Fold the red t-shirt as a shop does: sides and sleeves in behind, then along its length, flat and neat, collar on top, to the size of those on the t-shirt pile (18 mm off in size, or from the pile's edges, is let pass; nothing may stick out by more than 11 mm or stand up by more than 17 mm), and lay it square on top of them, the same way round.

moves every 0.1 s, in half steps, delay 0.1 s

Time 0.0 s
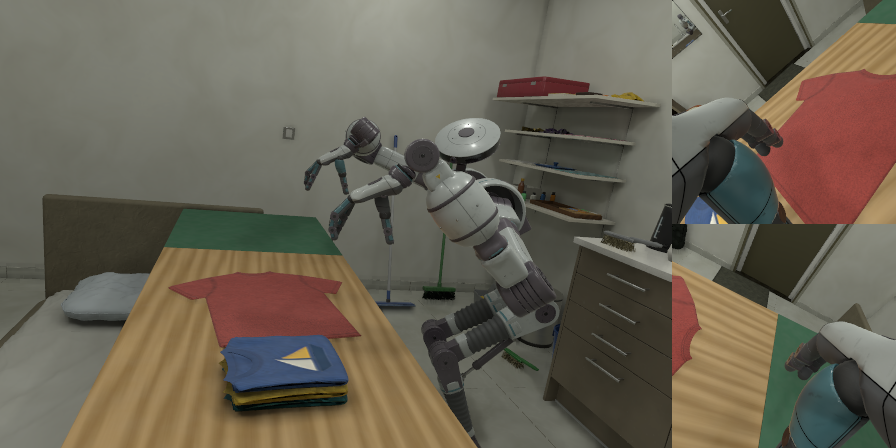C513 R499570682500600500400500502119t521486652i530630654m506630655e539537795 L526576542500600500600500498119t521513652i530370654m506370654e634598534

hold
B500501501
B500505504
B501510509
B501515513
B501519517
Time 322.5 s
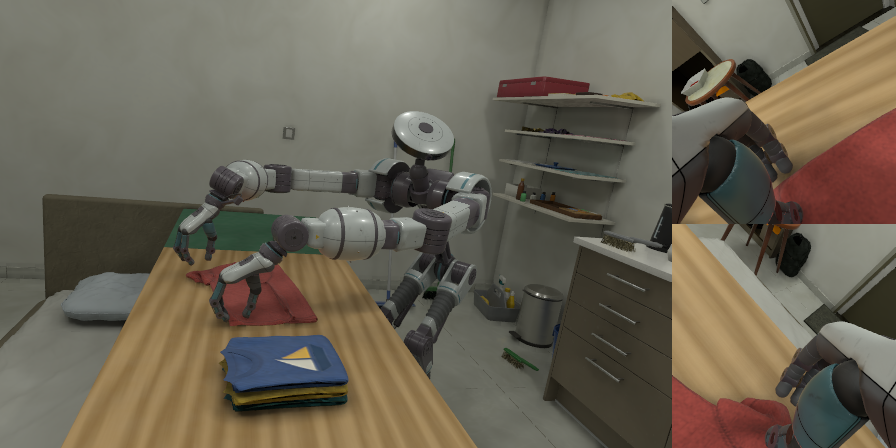C513 R406624600513599509417516446034t521530653i530585654m506585654e447572723 L450634531499600499593502537035t522470653i530415654m506415654e578579587

R512530498505492493500e503508489 L500510500
R511534499504494495500e502506496 L500508500
R509532500502496496500 L500508500
R505530502502496496500 L500506500
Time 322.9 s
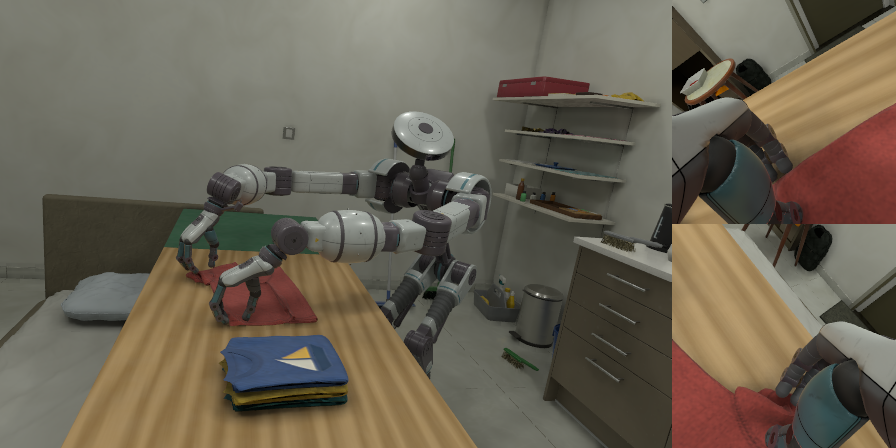C513 R409630599517598514422522442034t521530653i530585654m506585654e448574720 L450636531499600499593502537035t522470653i530415654m506415654e578580587

R503522501 Lt500497500i500502500m500501500
L500506500t500492499i500505499m500502499e500496500
Lt501488498i500507499m500504499e502494499
R502502499 Lt501491498
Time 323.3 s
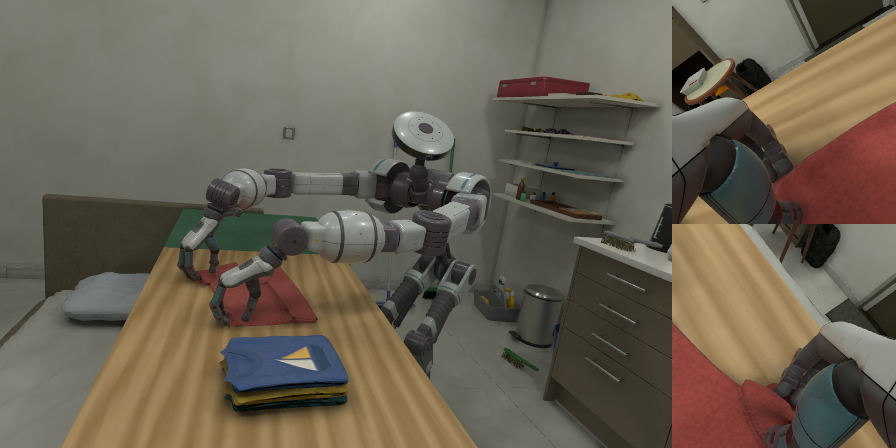C513 R410634599519597515423524440034t521530653i530585654m506585654e448576720 L450637531499600499593502537031t521467653i530417654m506416654e578580587

Lt500497500i500502500
Lt500502501i500499501
Lt500503501
Lm500501501
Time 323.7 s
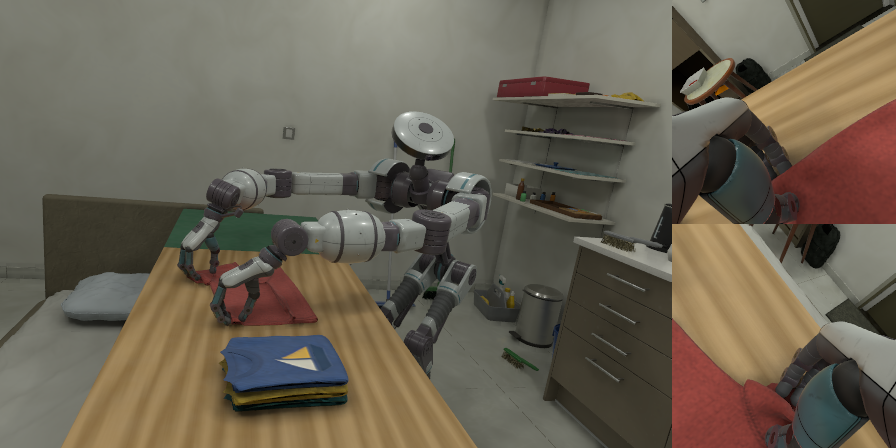C513 R410634599519597515423524440034t521530653i530585654m506585654e448576720 L450637531499600499593502537020t522460652i530421654m506419653e578579587

Lt500503501
R497502499 Lt500497500i500504499m500503500
R495504498i500499500 L503504501t501485496i499511496m500507498
R493504499 Lt503473490i499519493m500510496
R488504500 L504504500t503474490i500517494m500510497
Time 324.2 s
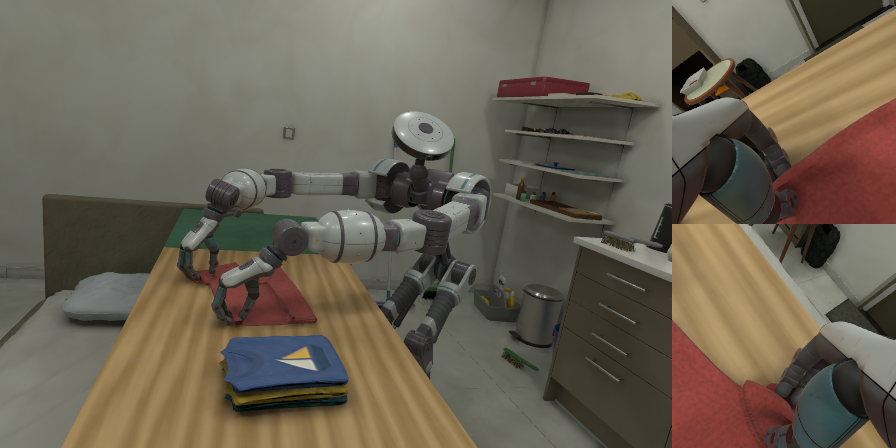C513 R410635599519597515423524440034t521530653i530585654m506585654e448576719 L450637531499600499593502537005t522452650i529428652m506424653e579579586

R487502501i500501501 L504500502501500502500
R485502502 L505500502t503480492i500515495m501505499
R484502500 L504500502499500503500t502479491i499516494m501505498
R481504499m500500501 L505500502t502478491i499518494m500506499
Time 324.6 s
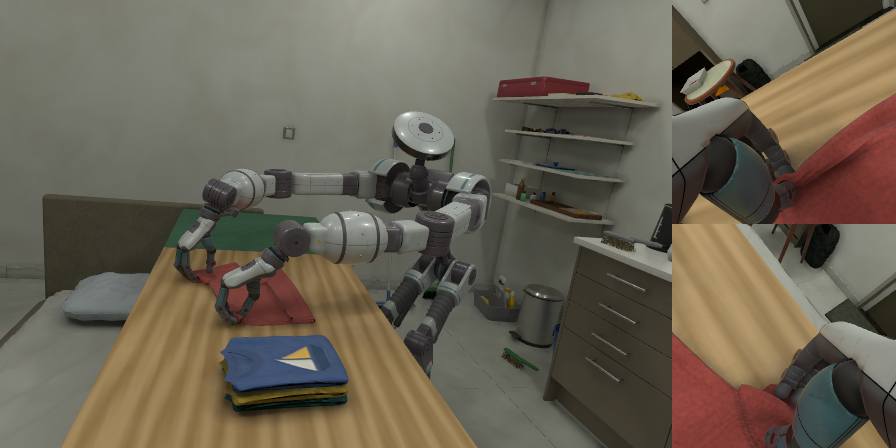C513 R407635599519597515423524440034t521530653i530584655m506585654e448577719 L451637531498600499593502537000t523448650i530428652m506430651e581580585

R479504500i500502500 L505502502t502478490m500506498
R479502503 L505502502t502477490i499519493m500506498
R479502503 Lt502476489i499520492m500506498
R479504503i500502500
